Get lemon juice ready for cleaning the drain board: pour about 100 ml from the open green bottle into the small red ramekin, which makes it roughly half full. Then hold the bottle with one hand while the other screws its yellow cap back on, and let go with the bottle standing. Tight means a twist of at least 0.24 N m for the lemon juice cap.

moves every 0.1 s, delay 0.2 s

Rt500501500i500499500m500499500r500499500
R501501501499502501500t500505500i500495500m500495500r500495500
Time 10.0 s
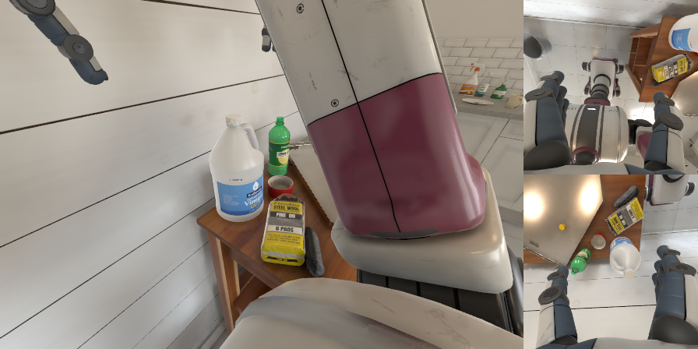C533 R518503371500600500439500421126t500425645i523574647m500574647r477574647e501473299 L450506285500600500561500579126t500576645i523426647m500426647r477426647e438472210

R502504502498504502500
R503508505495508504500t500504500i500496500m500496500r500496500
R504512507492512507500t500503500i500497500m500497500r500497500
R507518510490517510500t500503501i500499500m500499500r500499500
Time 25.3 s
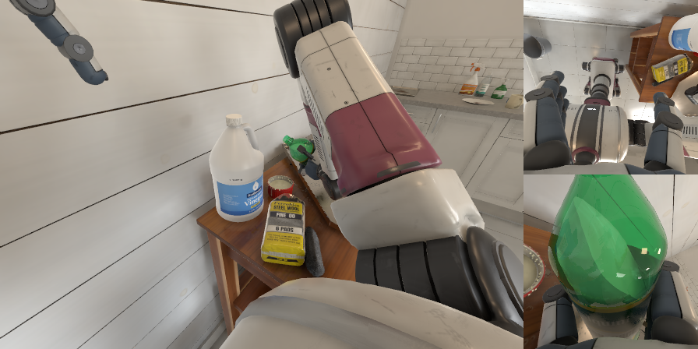C533 R539585409486519597556421524032t500474643i523523645m500524645r477525645e519500343 L450506285500600500561500579126t500576645i523426647m500426647r477426647e438472210

hold
hold
hold
hold
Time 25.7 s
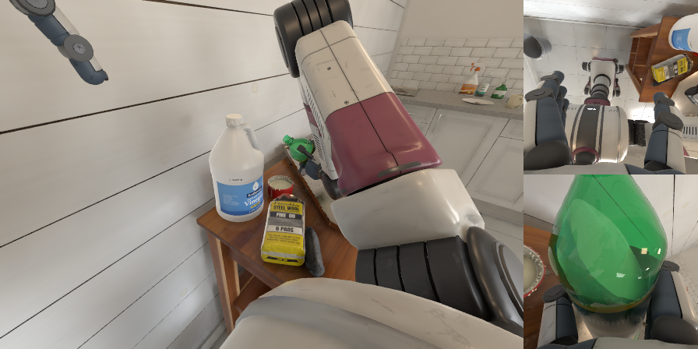C533 R539585409486519597556421524032t500474643i523523645m500524645r477525645e519500343 L450506285500600500561500579126t500576645i523426647m500426647r477426647e438471210

hold
hold
hold
hold
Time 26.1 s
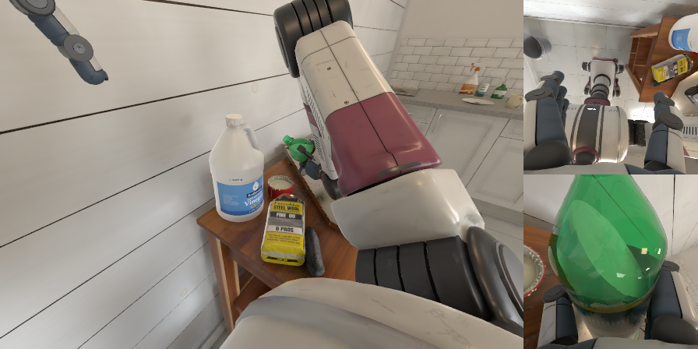C533 R539585409486519597556421524032t500474643i523523645m500524645r477525645e519500343 L450506285500600500561500579126t500576645i523426647m500426647r477426647e438471210

hold
hold
hold
hold
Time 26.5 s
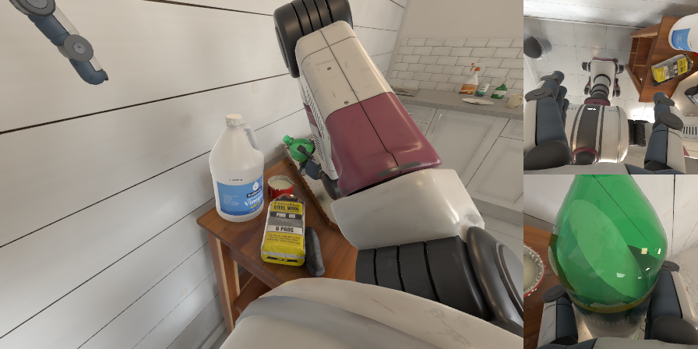C533 R539585409486519597556421524032t500474643i523523645m500524645r477525645e519500343 L450506285500600500561500579126t500576645i523426647m500426647r477426647e438471210

hold
hold
hold
hold
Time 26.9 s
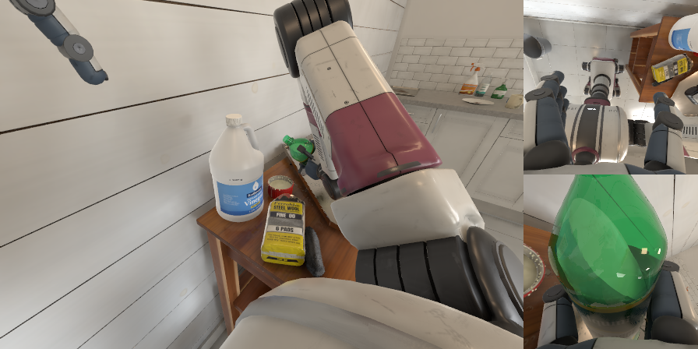C533 R539585409486519597556421524032t500474643i523523645m500524645r477525645e519500343 L450506285500600500561500579126t500576645i523426647m500426647r477426647e438471210

hold
hold
hold
hold
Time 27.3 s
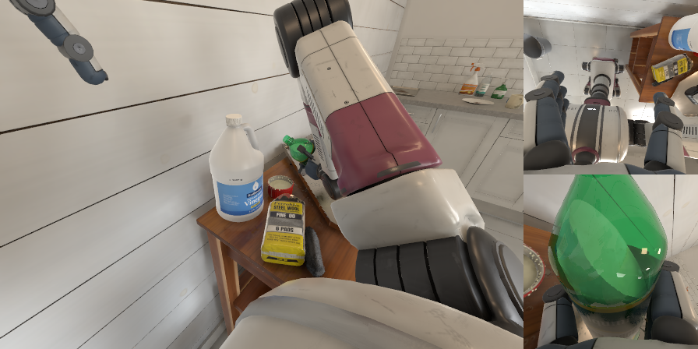C533 R539585409486519597556421524032t500474643i523523645m500524645r477525645e519500343 L450506285500600500561500579126t500576645i523426647m500426647r477426647e438471210

hold
hold
hold
hold
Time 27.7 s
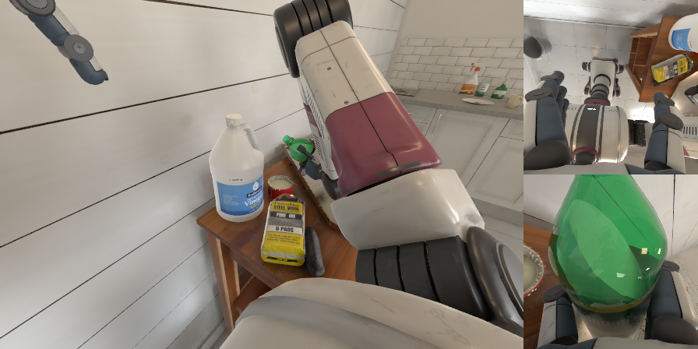C533 R539585409486519597556421524032t500474643i523523645m500524645r477525645e519500343 L450506285500600500561500579126t500576645i523426647m500426647r477426647e438471210

hold
hold
hold
hold
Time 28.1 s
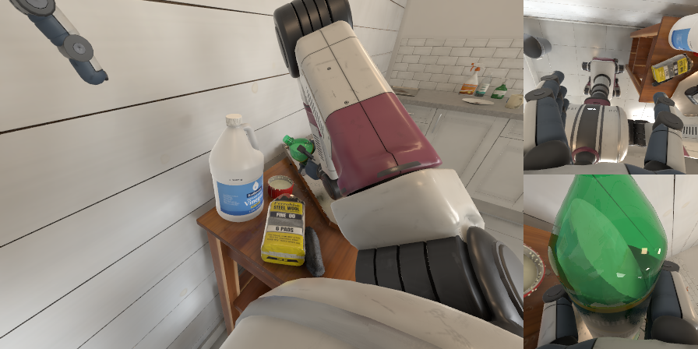C533 R539585409486519597556421524032t500474643i523523645m500524645r477525645e519500343 L450506285500600500561500579126t500576645i523426647m500426647r477426647e438471210

hold
hold
hold
hold
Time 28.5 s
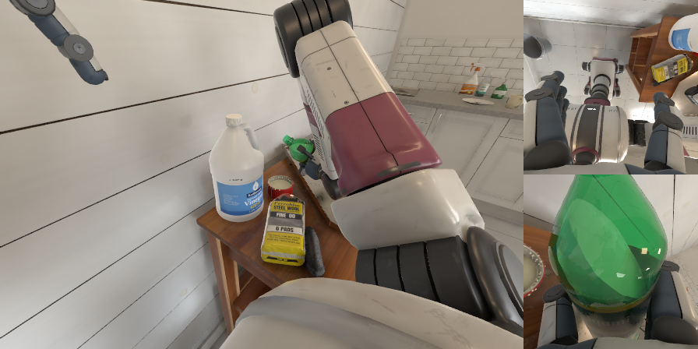C533 R539585409486519597556421524032t500474643i523523645m500524645r477525645e519500343 L450506285500600500561500579126t500576645i523426647m500426647r477426647e438471210

hold
hold
hold
hold
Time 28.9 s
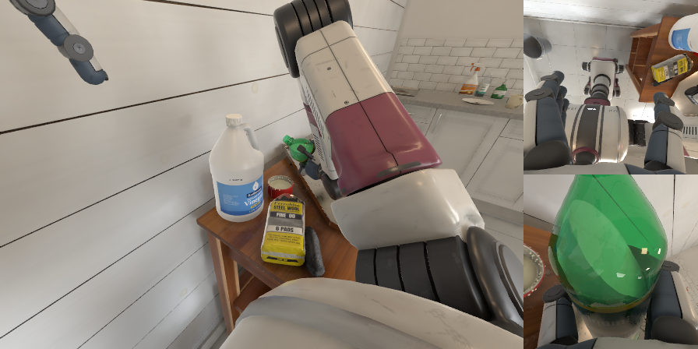C533 R539585409486519597556421524032t500474643i523523645m500524645r477525645e519500343 L450506285500600500561500579126t500576645i523426647m500426647r477426647e438471210

hold
hold
hold
hold
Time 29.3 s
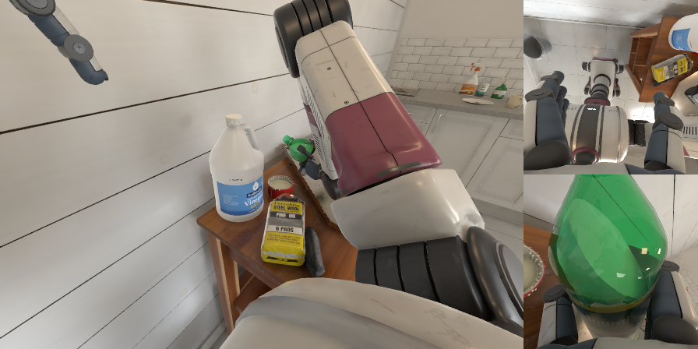C533 R539585409486519597556421524032t500474643i523523645m500524645r477525645e519500343 L450506285500600500561500579126t500576645i523426647m500426647r477426647e438471210

hold
hold
hold
R498496499499500503500
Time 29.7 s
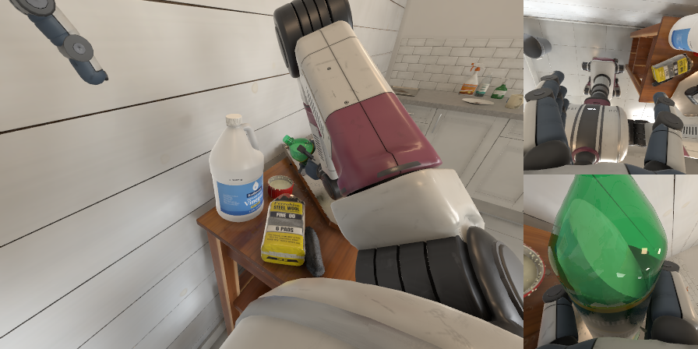C533 R539585409486519597556421524032t500474643i523523645m500524645r477525645e519500343 L450506285500600500561500579126t500576645i523426647m500426647r477426647e438471210

R497493499499500507500
R495489499498500512500
R493485499497499518500
R490483501496498521500e521484490
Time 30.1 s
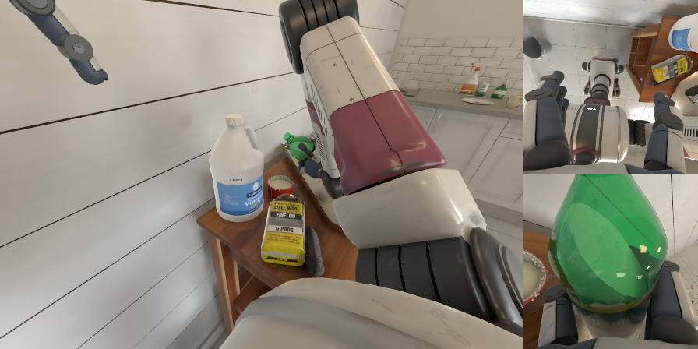C533 R538583409484519597564427525032t500474643i523523645m500524645r477525645e522497341 L450506285500600500561500579126t500576645i523426647m500426647r477426647e438472210

R488483505495496522500e522485490
R481486514494492521500
R476489523492487520500
R472492530492484518500e517504503
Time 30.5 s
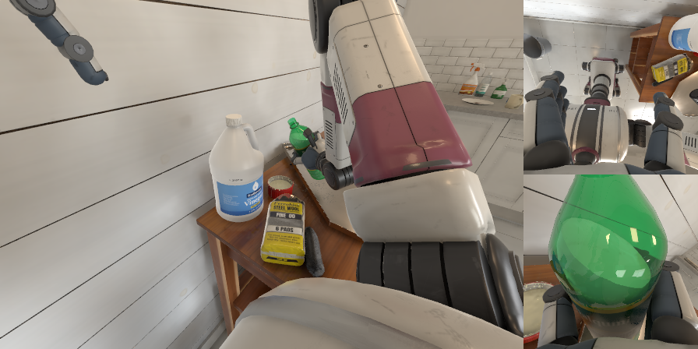C533 R532577412472517594582453533032t500474643i523523645m500524645r477525645e532491338 L450506285500600500561500579126t500576645i523426647m500426647r477426647e438472210

R471494533492482517500e508513510
R469495534492481517500e512519514
R470496534492481516500e519525517
R474503530492483514500e518530519
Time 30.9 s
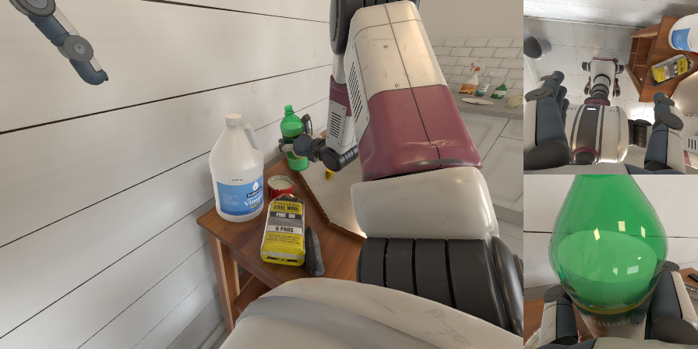C533 R521575423448516584581477554032t500474643i523523645m500524645r477526646e537493340 L450506285500600500561500579126t500576645i523426647m500426647r477426647e438471210

R478512525494486512500
R486523515496491507500t500524492i500490498m500488498
R495530505
R499527500499499500500
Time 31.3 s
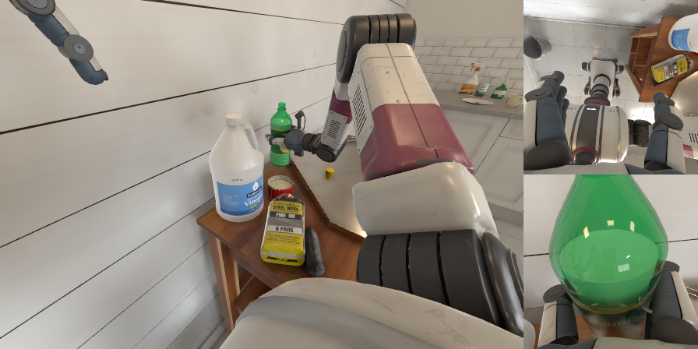C533 R509580436427510567568499574032t500475643i523523645m500524645r477526646e546510350 L450506285500600500561500579126t500576645i523426647m500426647r477426647e438471210

R500520499
R500513499
R500508499
hold
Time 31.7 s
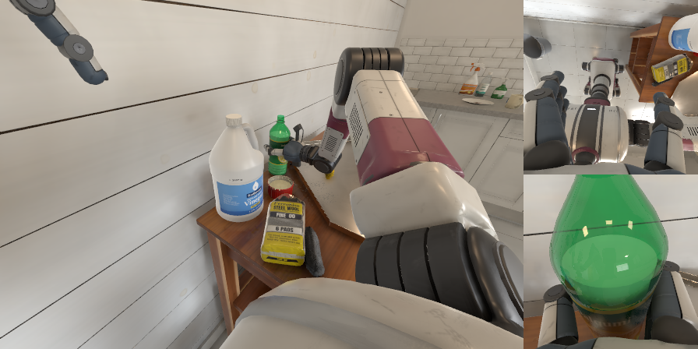C533 R509589436426510567567500574032t500475643i523523645m500524645r477526646e547517353 L450506285500600500561500579126t500576645i523426647m500426647r477426647e438471210

hold
hold
hold
hold
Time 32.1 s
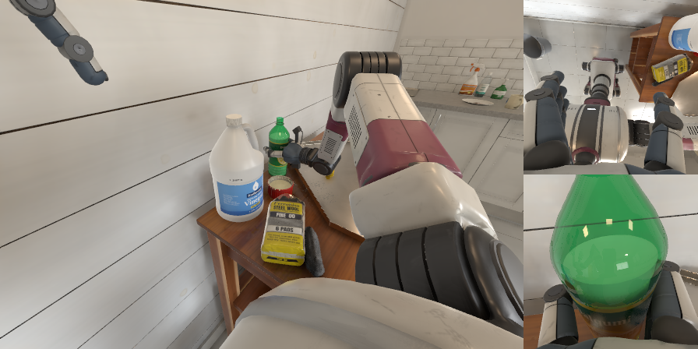C533 R509590436426510567567500574031t500475643i523523645m500524645r477526646e547518354 L450506285500600500561500579126t500576645i523426647m500426647r477426647e438472210

R500499500499500499500
hold
hold
hold
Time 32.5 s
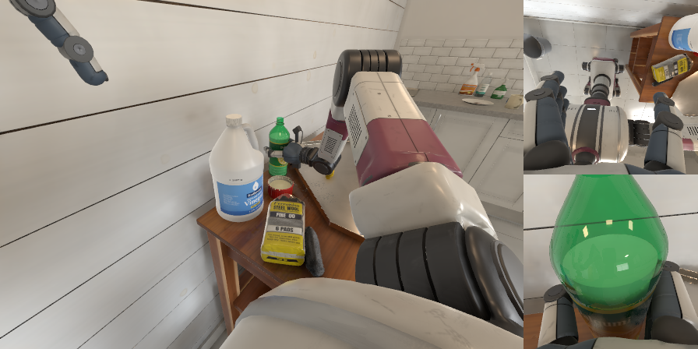C533 R509590436427512567567500574031t500475643i523523645m500524645r477526646e547517353 L450507285500600500561500579126t500576645i523426647m500426647r477426647e438472210

R499500501501500501500t500521493m500489497r500487497
Rt500510497i500496499m500495499r500494499
R500500500t500499500i500501500m500501500r500500501
Rt500498500i500502500m500502500r500502500
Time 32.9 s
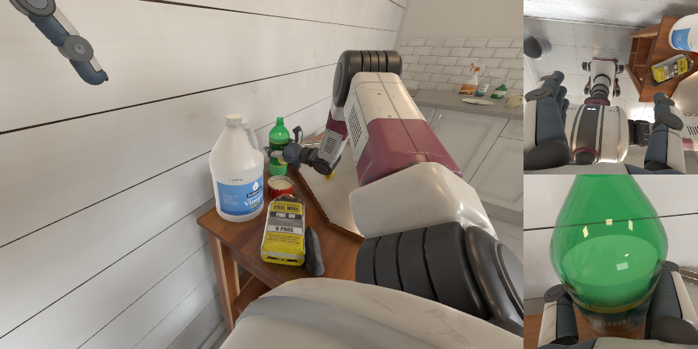C533 R509590436426510567567500574031t500475643i523523645m500524645r477526646e547518353 L450506285500600500561500579126t500576645i523426647m500426647r477426647e438472210

Rt500498500i500502500m500503500r500502500
Rt500499500i500503500m500503500r500503499
Rt500491501i500511501m500511501r500510500
Rt500480501i500523501m500522500r500520500
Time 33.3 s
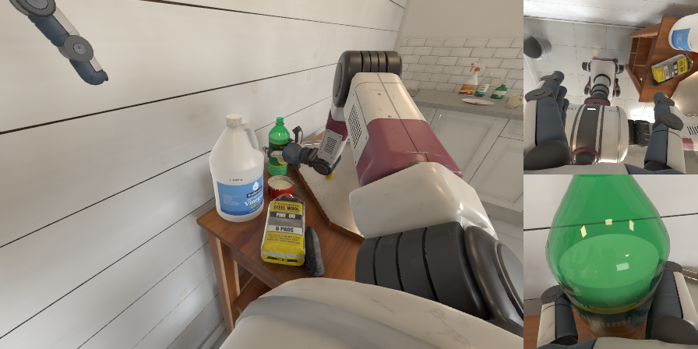C533 R509590436426510567567500574041t500470643i523527645m500528646r477529646e547518353 L450506285500600500561500579126t500576645i523426647m500426647r477426647e438472210

Rt500476501i500526500m500520500
Rt500485501i500514500m500511500r500510500
Rt500495500i500503500
Rt500501500
